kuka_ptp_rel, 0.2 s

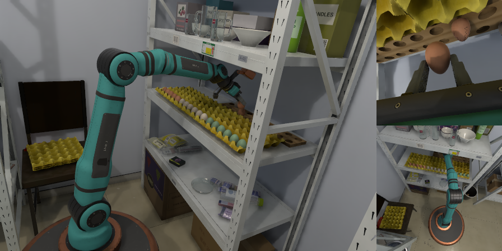R joints 61 8 93 -31 37 41, 400 -762 1016, 5 -75 -66, 100 9 -2, 40. Base. Camera -827 -140 1410, 89 -24 -39, -22 -97 10

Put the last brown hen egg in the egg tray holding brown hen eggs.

PTP_REL {A1 -2.24, A2 -1.44, A3 1.71, A4 6.48, A5 -2.73, A6 -9.08}
GRIP(38.0)
